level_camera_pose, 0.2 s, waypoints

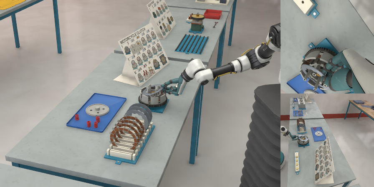R 134 938 1851, -96 23 18, 25 96 9, 0, tips 16 40 124, 23 54 126, 7 51 125, -10 43 56, -22 42 51. Base. Camera 1054, 0 47 88, 100 -1 0
R534735713404523518525596509000t500500500i500500500m500500500r500500500l500500500 B500500500

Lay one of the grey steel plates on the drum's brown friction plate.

R534736713407532519534594504000t500521491i499492497m498489494l501499501
